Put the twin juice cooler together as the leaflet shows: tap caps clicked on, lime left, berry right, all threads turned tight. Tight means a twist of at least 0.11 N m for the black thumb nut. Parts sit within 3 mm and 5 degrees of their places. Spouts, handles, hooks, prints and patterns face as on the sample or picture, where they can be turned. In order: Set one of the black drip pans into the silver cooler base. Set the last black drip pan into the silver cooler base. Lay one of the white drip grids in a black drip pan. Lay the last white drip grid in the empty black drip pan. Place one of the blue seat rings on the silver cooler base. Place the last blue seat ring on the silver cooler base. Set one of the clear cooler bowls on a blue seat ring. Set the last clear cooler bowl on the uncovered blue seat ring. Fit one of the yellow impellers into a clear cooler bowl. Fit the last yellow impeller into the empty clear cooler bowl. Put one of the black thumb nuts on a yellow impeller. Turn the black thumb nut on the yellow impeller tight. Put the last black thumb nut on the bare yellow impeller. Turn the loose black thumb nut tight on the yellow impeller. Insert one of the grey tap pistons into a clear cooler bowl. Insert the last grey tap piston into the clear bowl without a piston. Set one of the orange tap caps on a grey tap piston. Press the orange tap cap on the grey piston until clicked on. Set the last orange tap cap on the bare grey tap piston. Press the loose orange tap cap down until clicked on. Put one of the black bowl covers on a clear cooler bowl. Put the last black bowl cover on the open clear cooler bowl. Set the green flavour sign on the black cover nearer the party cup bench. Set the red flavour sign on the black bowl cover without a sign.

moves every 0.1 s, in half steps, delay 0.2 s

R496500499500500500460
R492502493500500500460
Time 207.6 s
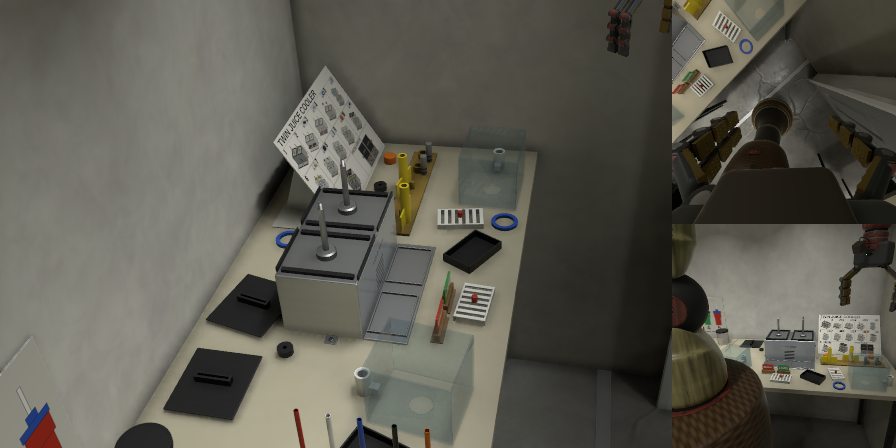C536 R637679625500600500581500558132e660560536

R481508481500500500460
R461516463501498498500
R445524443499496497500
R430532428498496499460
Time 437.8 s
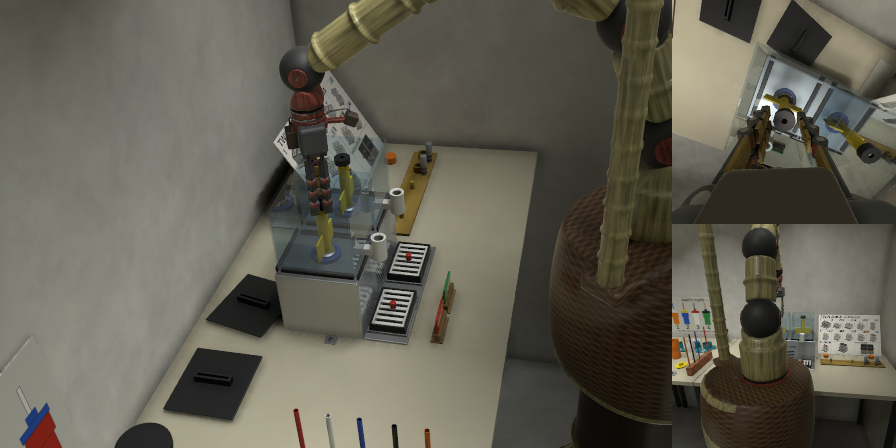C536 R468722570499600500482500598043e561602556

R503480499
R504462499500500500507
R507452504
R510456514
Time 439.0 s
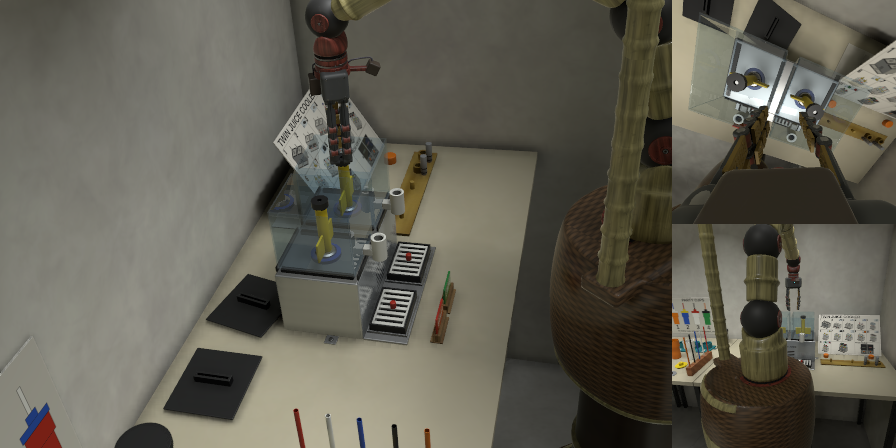C536 R481708598498600499487500599049e572595564

R555496614502506501500
R555498614502506501500
R555506612502506501500
R553516607501506503500
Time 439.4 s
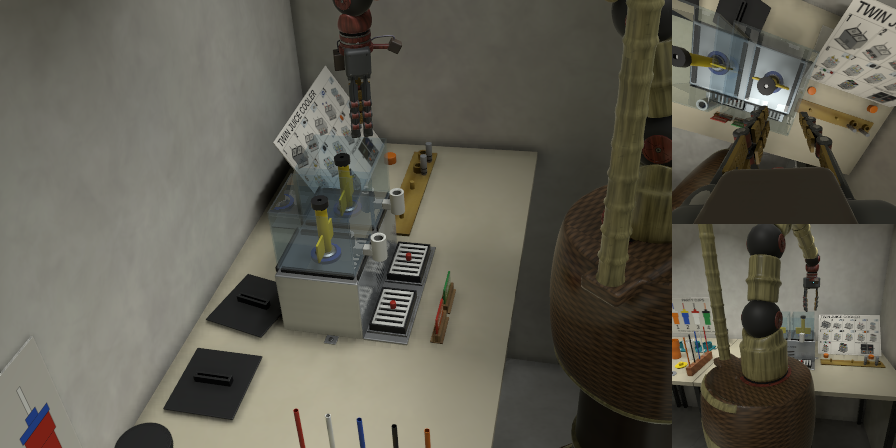C536 R492708623497600499492500600049e577595573

R549538599503506503500
R546558594504506501500
R545570592502506501500
R543574591502506501500
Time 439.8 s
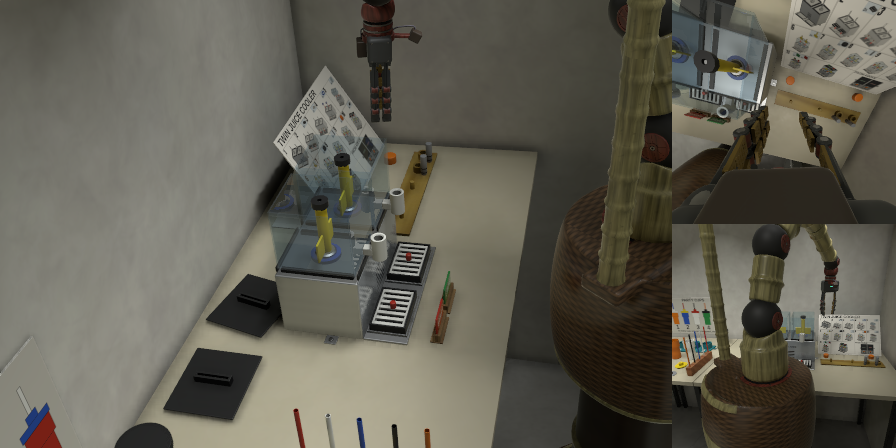C536 R503714646495600500496500600050e579598584

R545574590502504501500
R545574590502504501500
R545574590502506501500
R545574590504506501500
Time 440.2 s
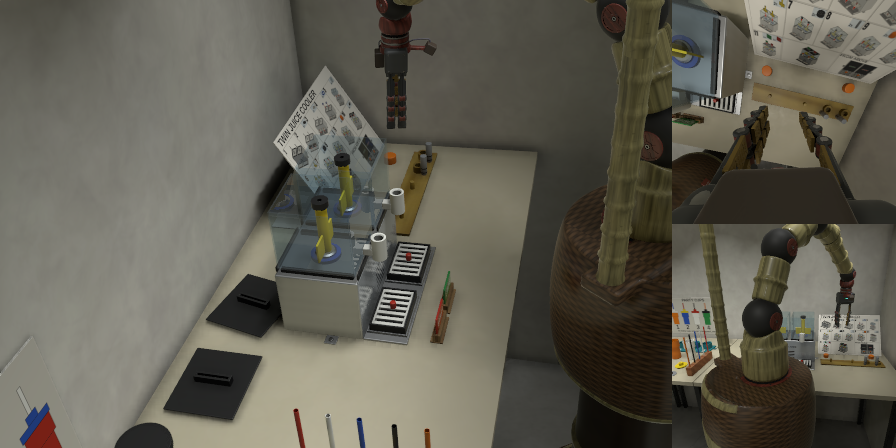C536 R512731667495600500500500600049e578607598

R545574592503506503500
R543574591
R543574591501504503500
R543574589502506501500
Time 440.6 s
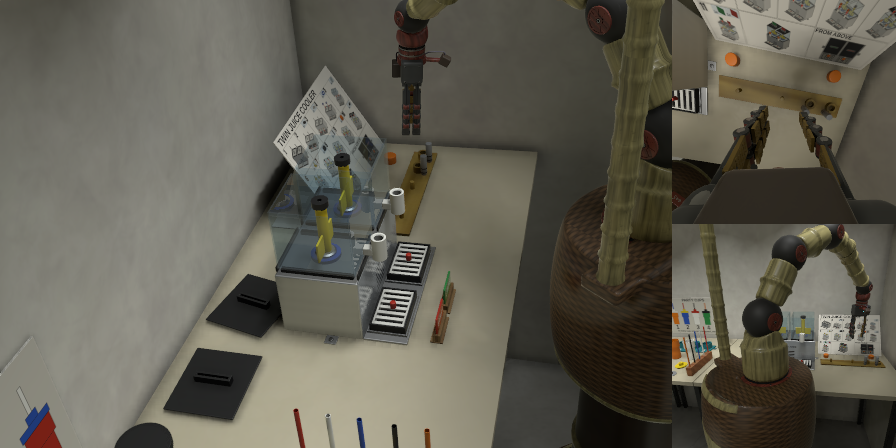C536 R522748687494600500504500600050e578619613

R541570584504506501500
R536562574504504501500
R528546557504504501500
R520532538
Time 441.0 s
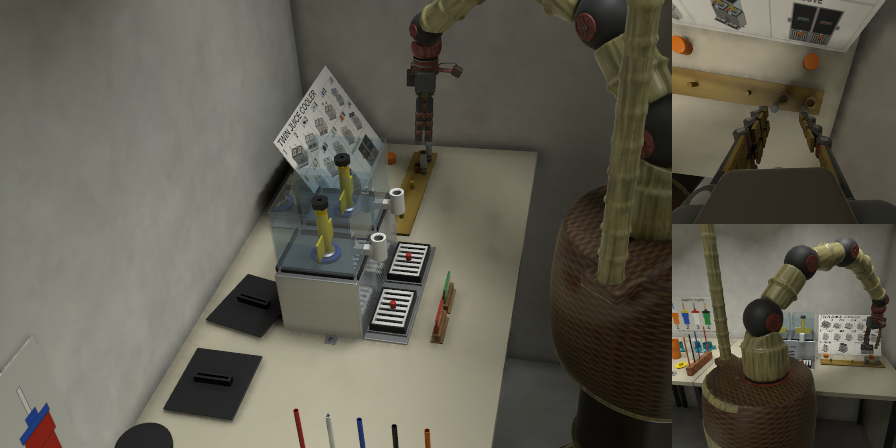C536 R531764706494600500508500600049e579636627

R510516520
R503506509502500501500
R501500503
hold
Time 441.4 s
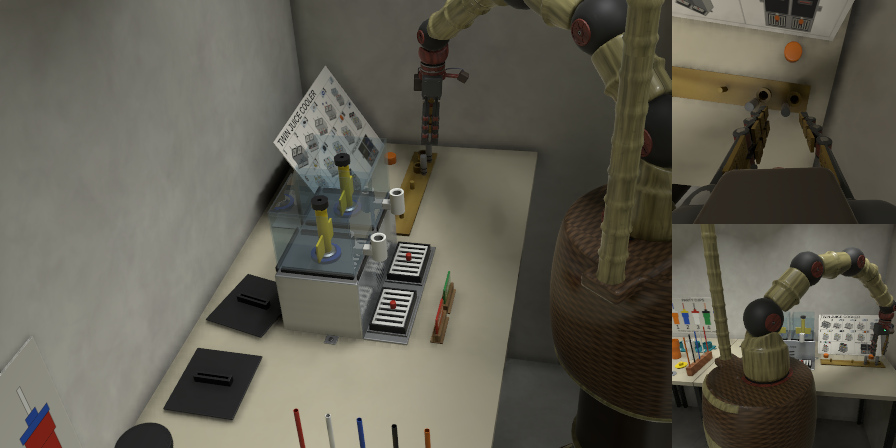C536 R534771714493600501509500600050e581645634

hold
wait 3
R499496497
hold
hold
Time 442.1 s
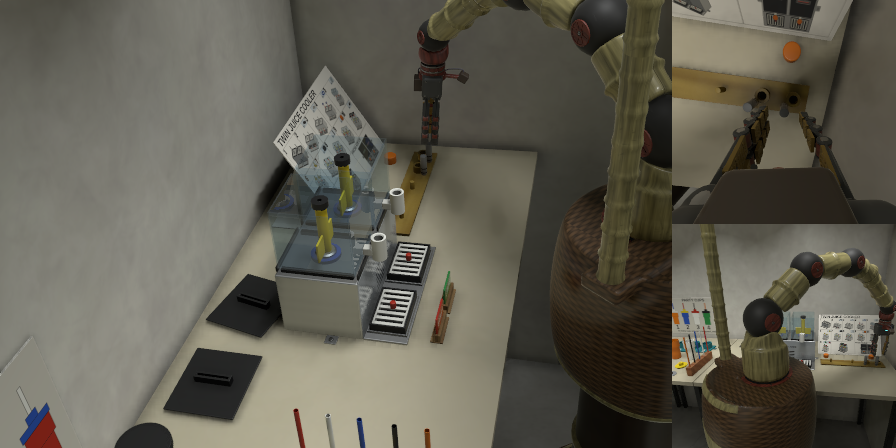C536 R534771715493600501509499600050e581645634

hold
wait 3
R501512498500500500482
R498526499
R498530499
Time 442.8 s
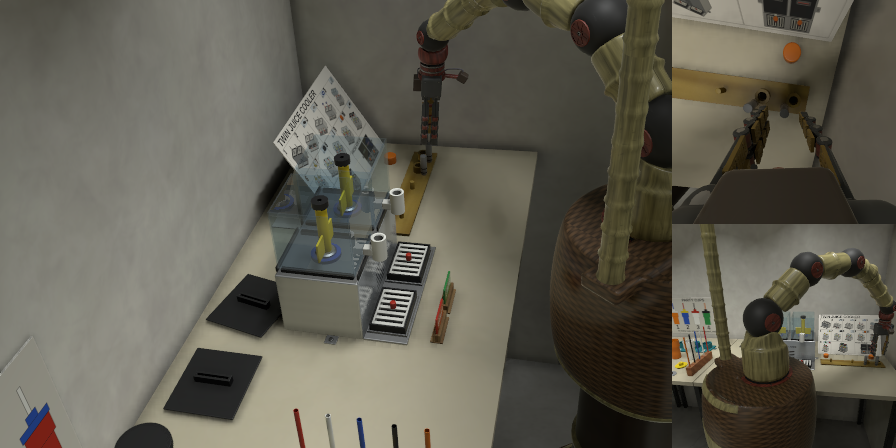C536 R534771715493600501509499600050e581646634

R500520500
R503510497
R503500497
hold
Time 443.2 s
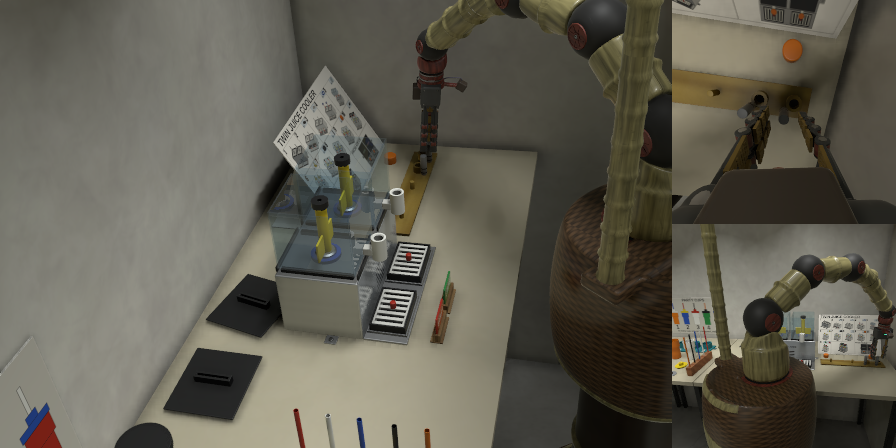C536 R533778715493600501509500600043e580650636

R501496498500500500480
hold
hold
hold
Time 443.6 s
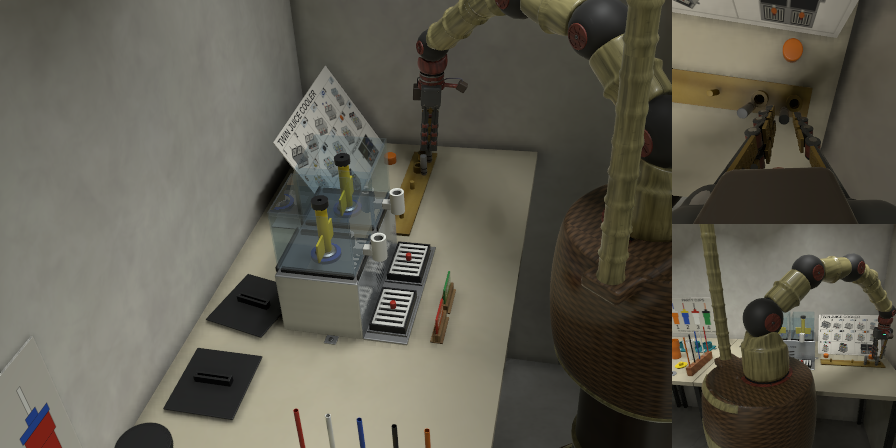C536 R534778715493600501509499600028e580650636

hold
hold
R503496497500500500494
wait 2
R501496498
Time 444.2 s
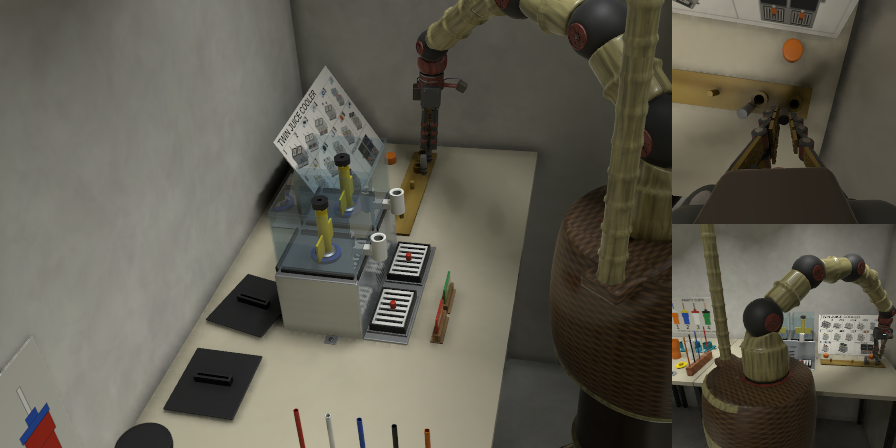C536 R533778715493600501509500600015e580650636

hold
hold
hold
R503480499
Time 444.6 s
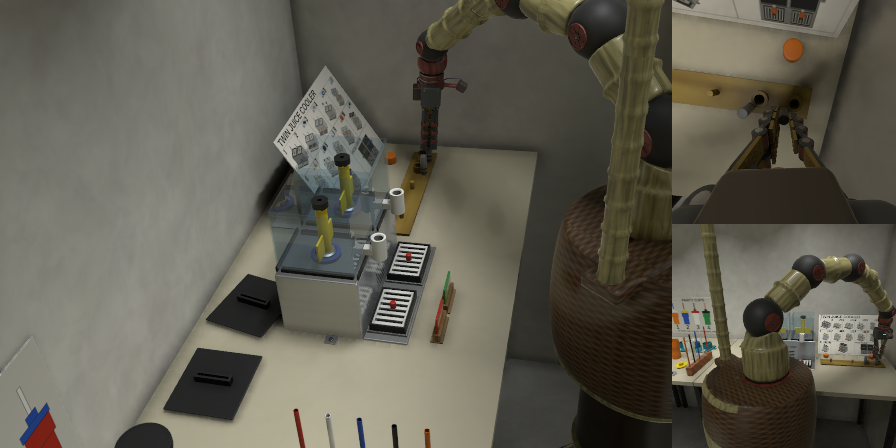C536 R533778715493600501509500600015e580650636

R503464499
R502448494
R500442485500502500500
R498432472
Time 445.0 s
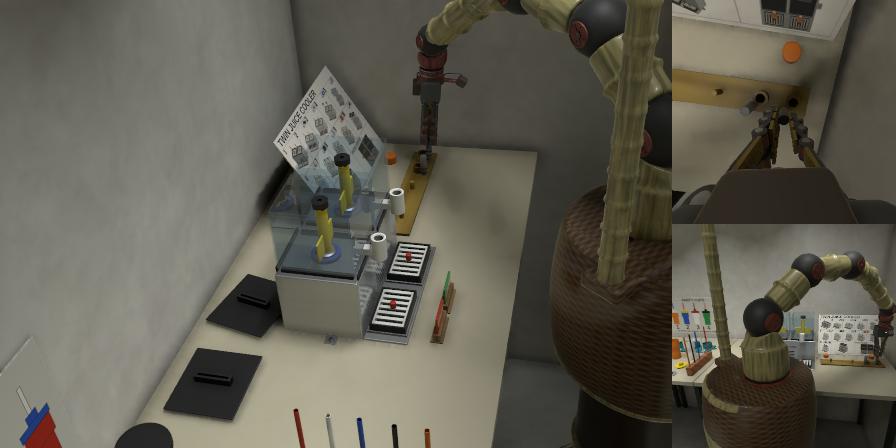C536 R534773715493600501509499600015e580648635

R498430453
R497430430498502499500
R498434411498504499500
R500442399498504499500
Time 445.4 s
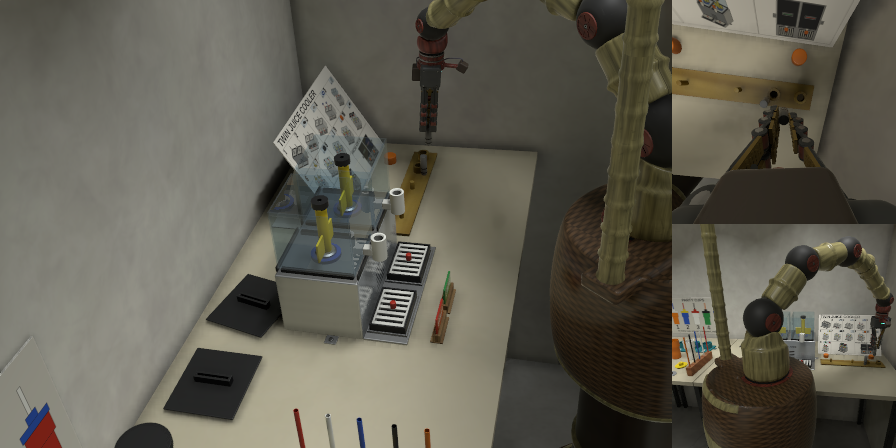C536 R533759707493600502510499599015e582635629

R499452391498504499500
R500458387498506499500
R500458387
R498458386496504499500
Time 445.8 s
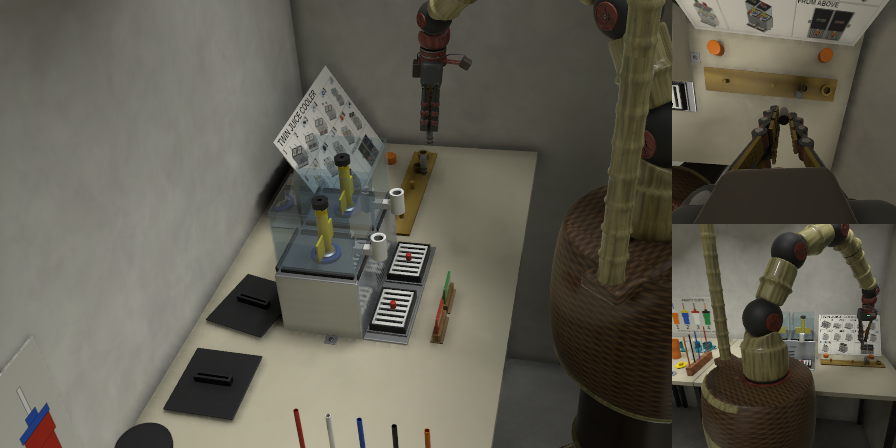C536 R532748685493600503514498599015e584618614

R498458386496506499500
R494458387
R492458386497504501500
R485458388497506501500
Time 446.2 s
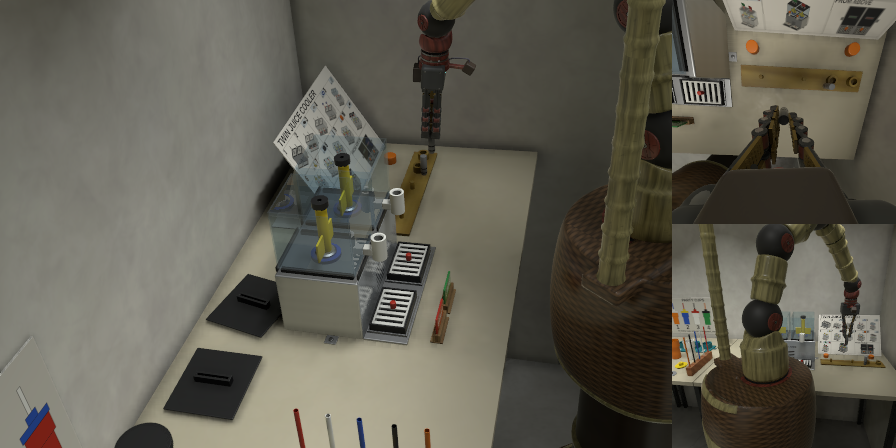C536 R531739660493600503518498598015e587604597

R478456390
R471456392496504499500
R464456394496504499500
R456458398498504499500
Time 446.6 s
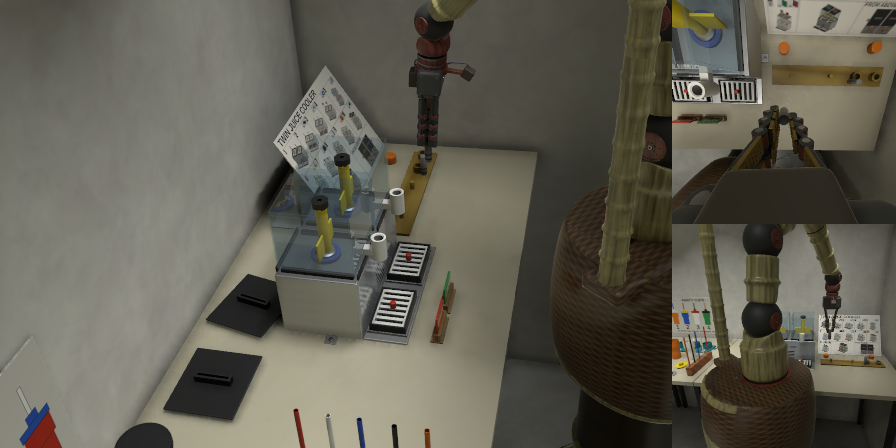C536 R527730636493600503521498598015e591595580

R451460401497506501500
R448468412
R448478425497502501500
R458490447498502499500
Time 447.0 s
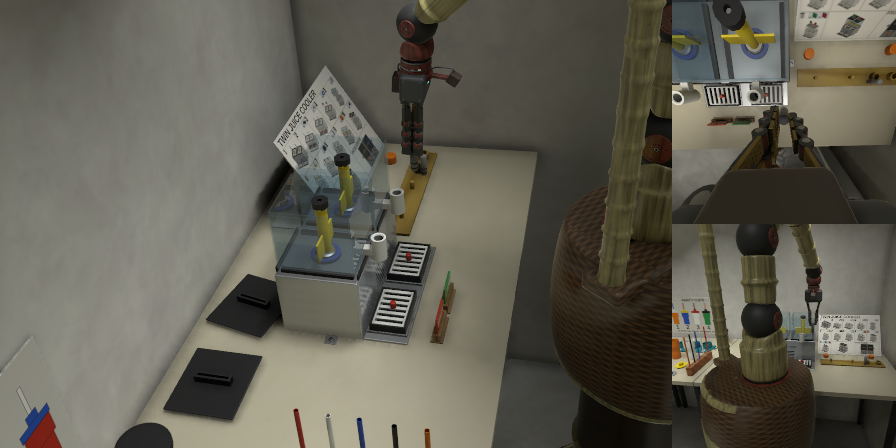C536 R517722614493600503525499597015e593590568

R469498465497502501500
R481500479497502501500
R493496489
R500496494
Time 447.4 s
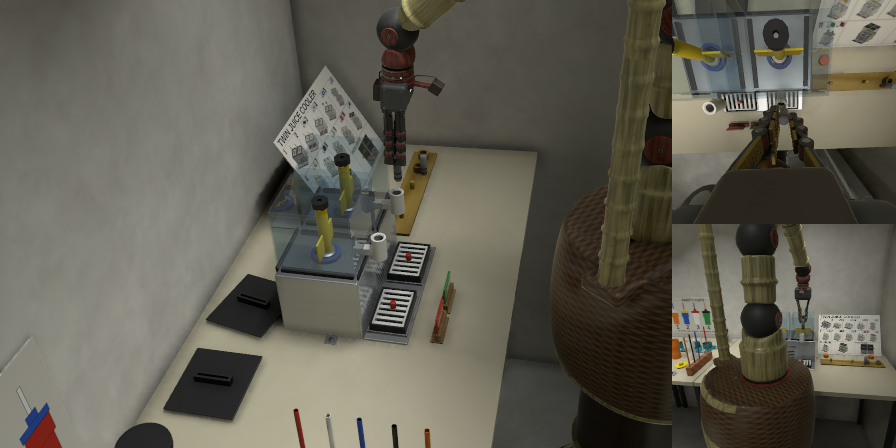C536 R508721604494600502526499596015e590589564

R503496497
hold
hold
hold
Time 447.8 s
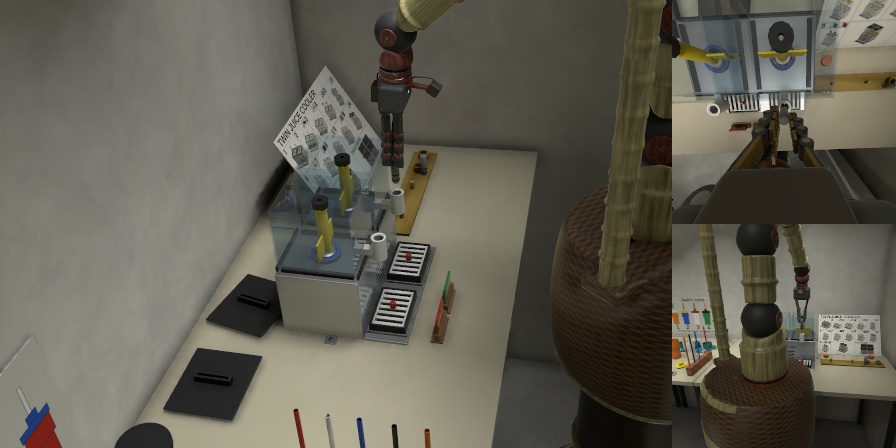C536 R508720603493600502526500596015e589590564

hold
hold
R506498502
hold
hold
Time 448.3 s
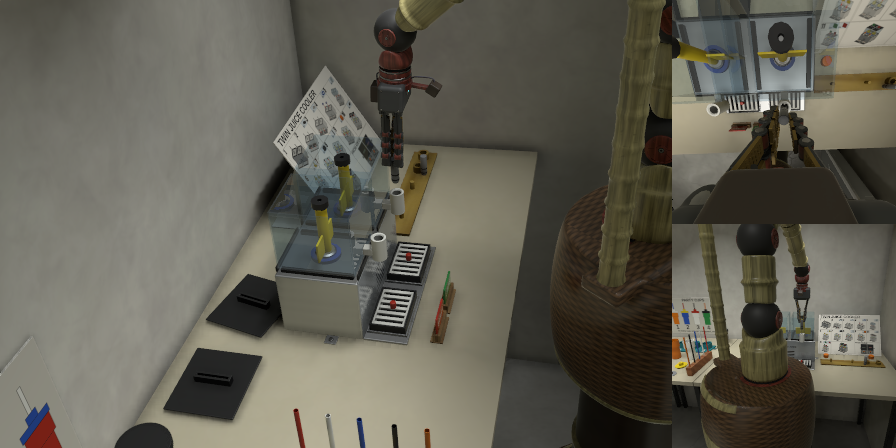C536 R507720603493600502526500596015e589590564

R503496499
hold
hold
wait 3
R504508499
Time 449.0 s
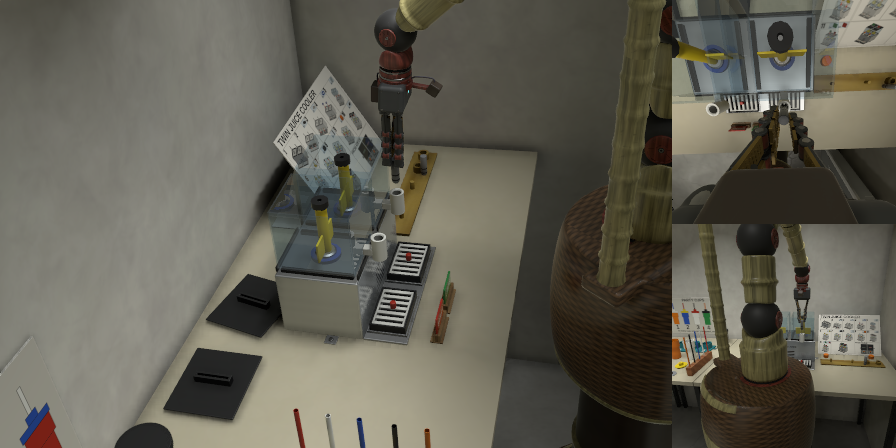C536 R508721603493600502526500596015e589590564

R503520499
R502526501
R502522501
R504516499
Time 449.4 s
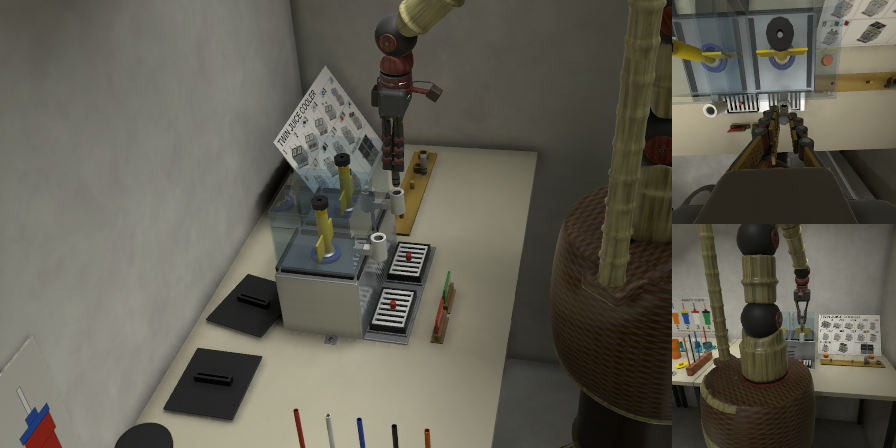C536 R507724603494600502526500596015e588591565

R504510499
R504504499
hold
hold
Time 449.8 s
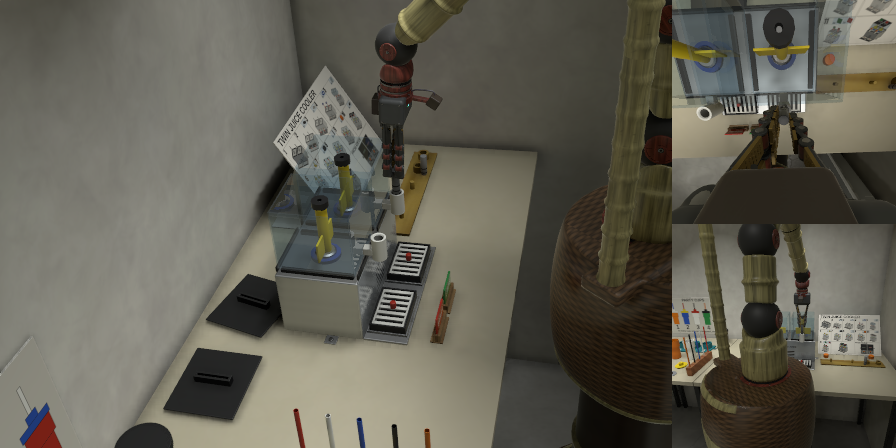C536 R508728603494600502526500596015e586592566

R503508499
R504522499
R504536499
R503540499
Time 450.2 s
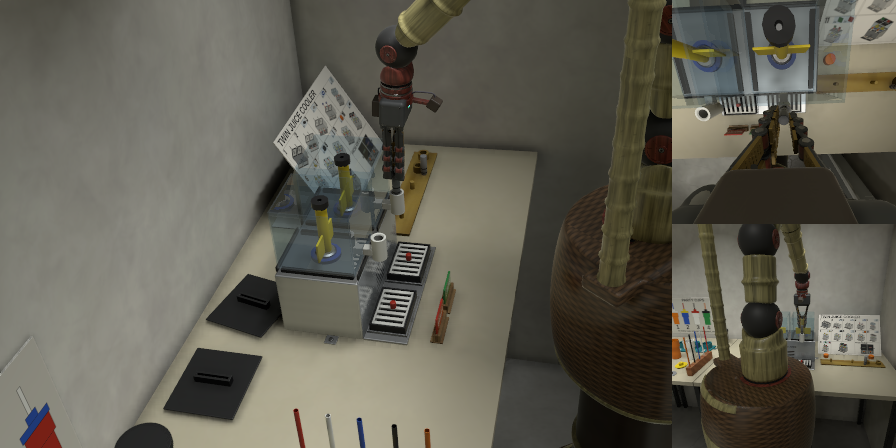C536 R508730603494600502526500596015e585592566

R503534499
R504520499
R504506499
hold
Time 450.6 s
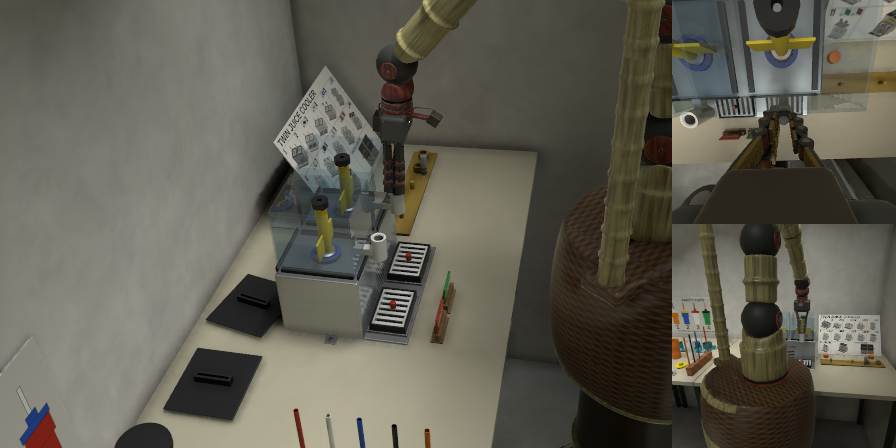C536 R507738603494600502526500596015e581596568

hold
R503496499500500500510
R502496501500500500509
hold
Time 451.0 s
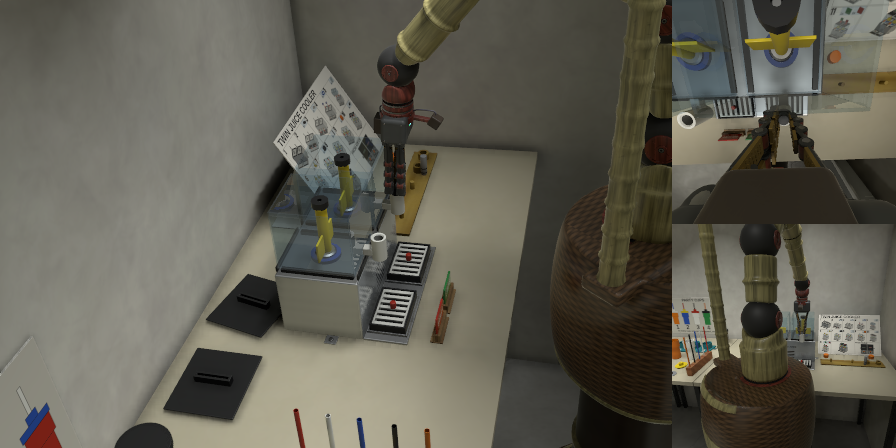C536 R508739603493600502526500596015e580596568

hold
hold
hold
hold
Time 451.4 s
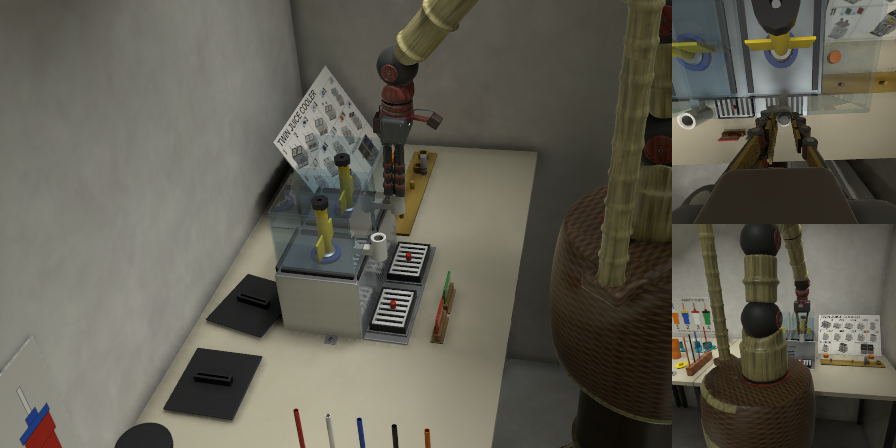C536 R507739603494600502526500596024e580596568

hold
hold
hold
hold
R504496499
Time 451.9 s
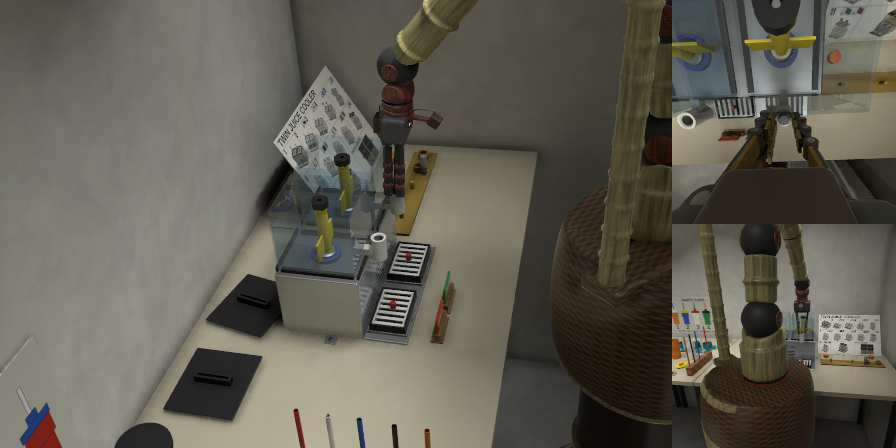C536 R508738603494600502526500596024e580596568

R504484499
R506470502500500500526
R513466511
R523468522
R535468536
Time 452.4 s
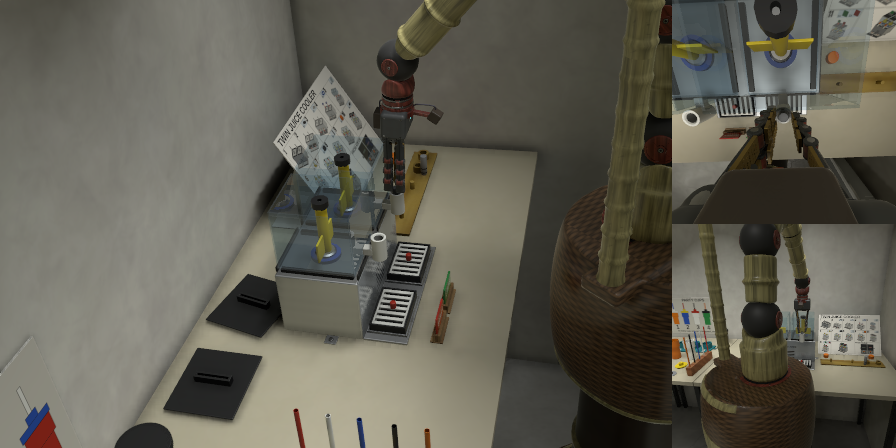C536 R508735604494600502526500596024e582595568

R542468547
R543480551
R540498554
R537518564
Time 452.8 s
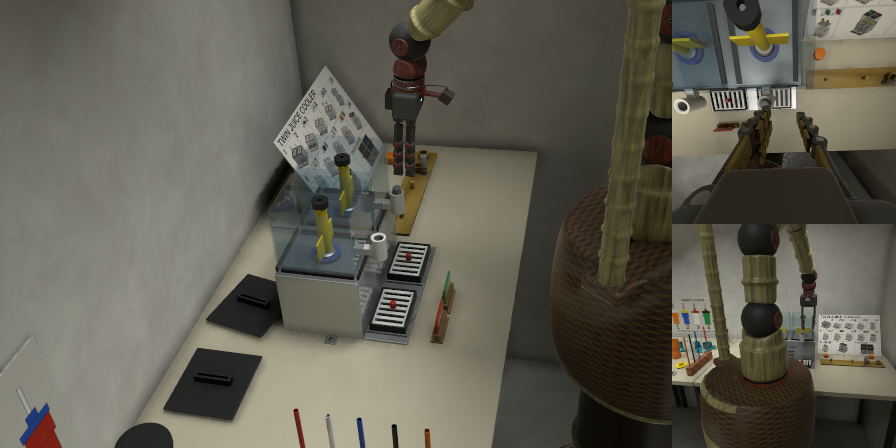C536 R515729612493600502526500596045e588592568

R536532574
R533542588
R532548598
R526550605
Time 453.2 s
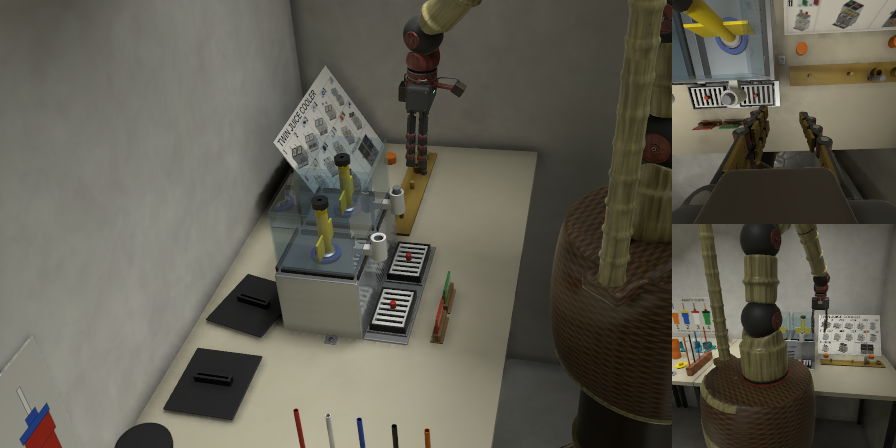C536 R522733625493600501526500596050e589594575

R522550605
R515550605
R511550606
R507552605
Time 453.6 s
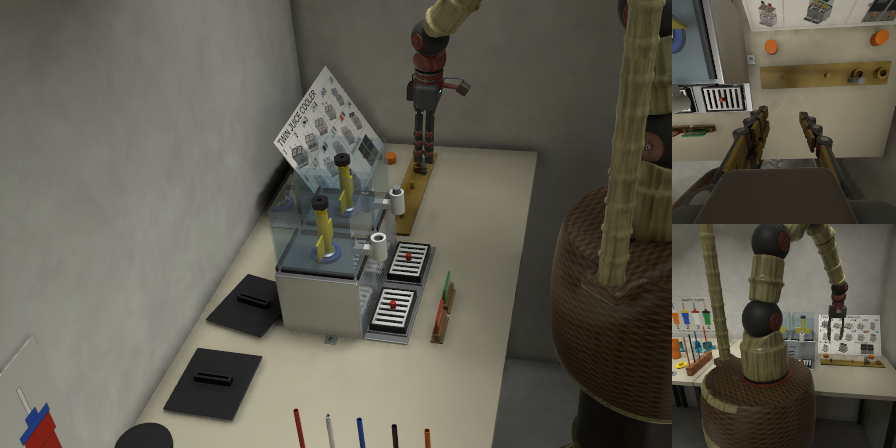C536 R528746650494600501526501596050e584603591

R504554606
R504552606
R505552604
R504548595
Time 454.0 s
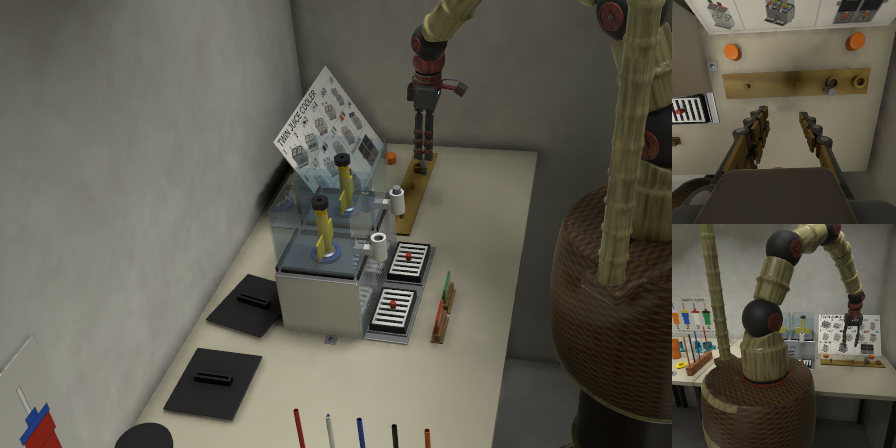C536 R529758674494600501526501596050e580616608

R503540585
R501528563
R502518540503502503500
R502510521
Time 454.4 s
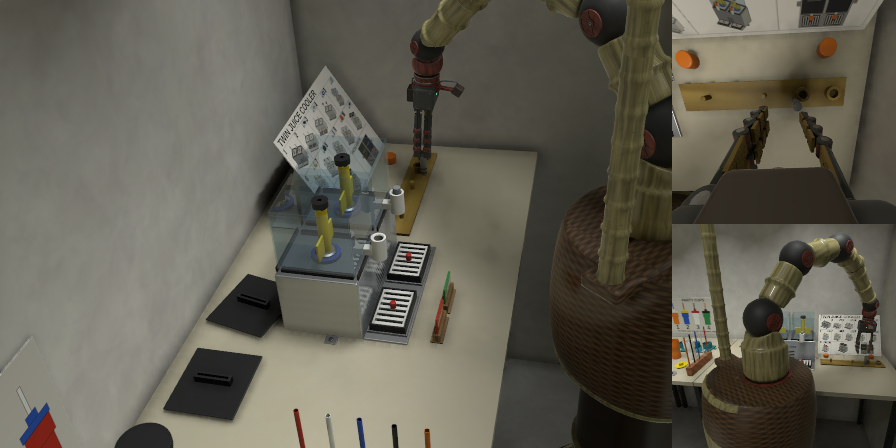C536 R529768694494600501526501596050e578632622

R500502513
hold
hold
hold
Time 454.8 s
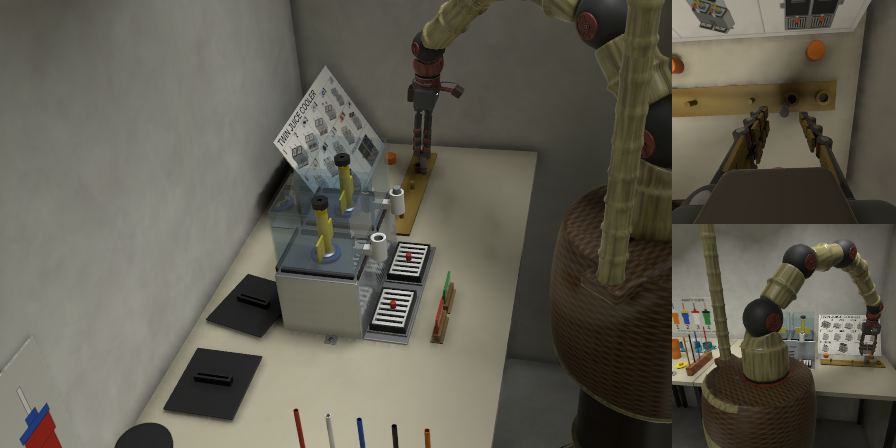C536 R529771699493600502527500596050e578637626

R503496499
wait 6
R501496498
hold
hold
hold
R501510498500500500481
R498524499
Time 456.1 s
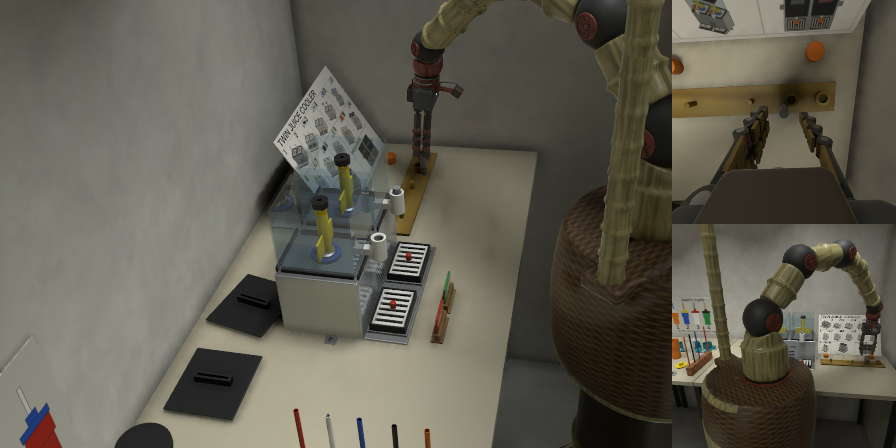C536 R529771699493600502527500596050e578637626

R498530499
R501524498
R503512497502500501500
R503500499
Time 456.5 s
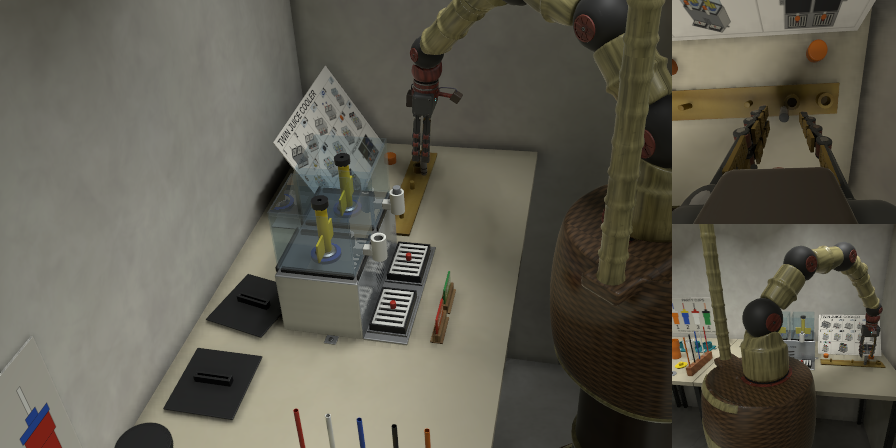C536 R528776699493600502527500596047e577640627

hold
R503496499500500500480
hold
hold
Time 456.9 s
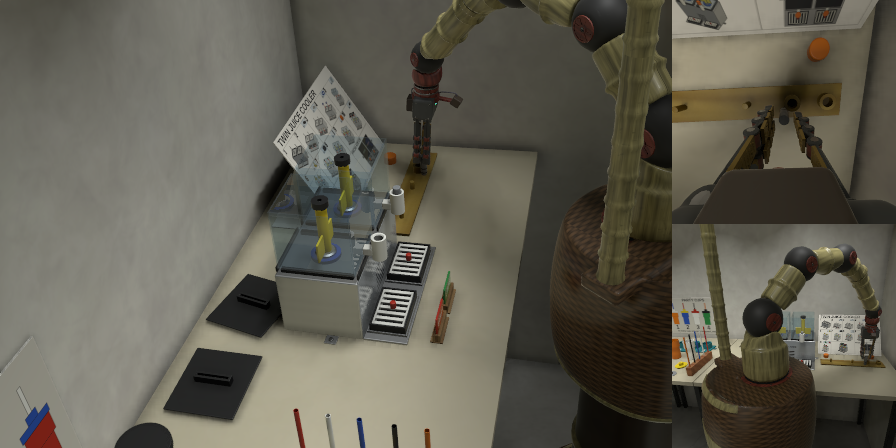C536 R528778699493600503527499596031e577641628

hold
hold
hold
R501496498500500500494
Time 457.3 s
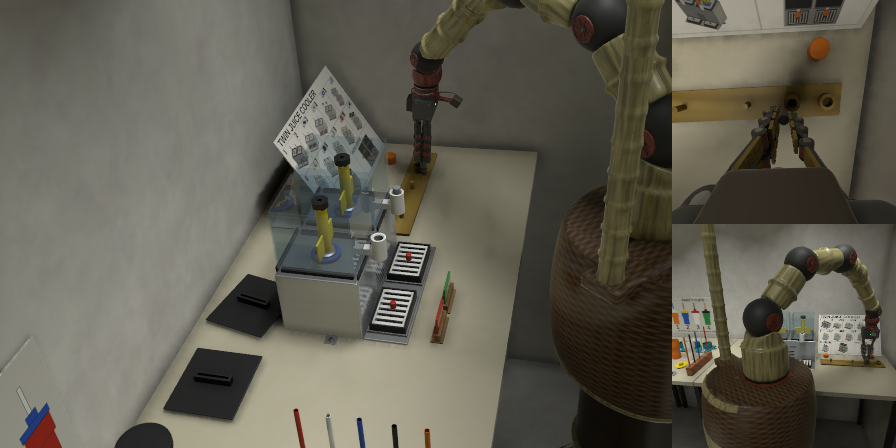C536 R528778699493600503527499596016e577641628

hold
hold
hold
hold
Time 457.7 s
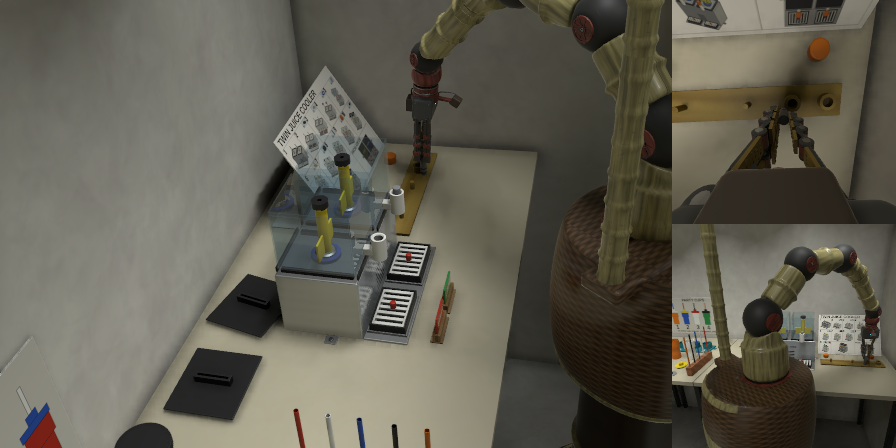C536 R528778699493600502527499596015e577641628

hold
R503480499
R503462497
R502452492
R502454482
